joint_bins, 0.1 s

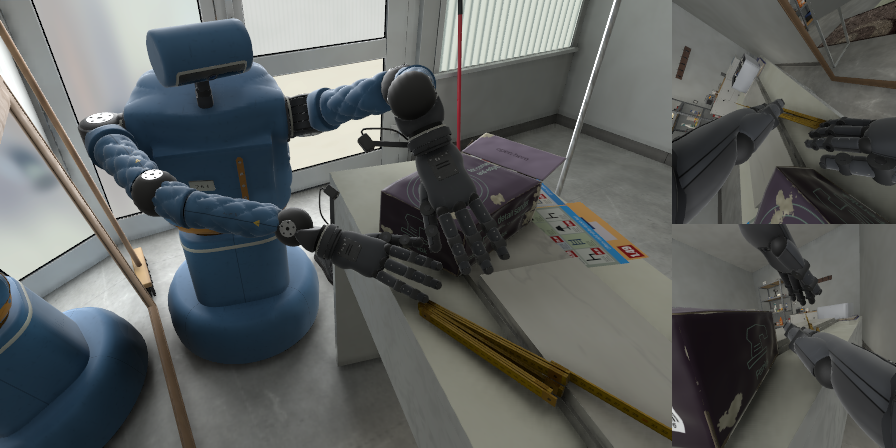R joints 115 -20 -92 41 60 -13 79, 746 326 754, 1 81 -58, 90 24 36, 28, tips 58 103 74, 33 143 96, 6 153 101, -22 146 93. L joints 147 37 -106 63 82 -76 17, 810 364 862, -2 31 -95, -100 4 4, 27, tips 58 -103 74, 33 -143 97, 6 -151 105, -22 -144 97. Torso joints 16. Camera 1303 61 1264, -80 19 -57, 25 97 -2

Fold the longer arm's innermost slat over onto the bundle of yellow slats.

129 129 129 130 125 126 130 75 128 128 128 128 128 128 128 128 128 128 127 131 133 129 123 130 132 129 130 77 128 128 128 128 128 128 128 128 128 128 128 128 126
